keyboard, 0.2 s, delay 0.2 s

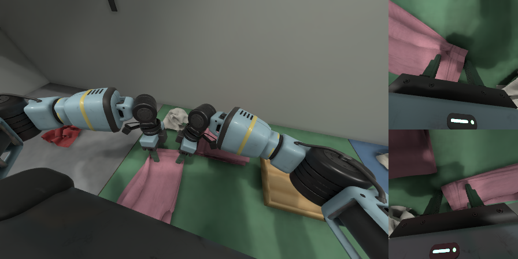R -57 464 274, -40 91 -9, -8 -13 -99, 56. L -144 463 281, 3 99 -15, 14 15 98, 57. Base. Head 17 49. Camera 483, 0 75 66, 100 0 0

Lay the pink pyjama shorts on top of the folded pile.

L> d1 f4
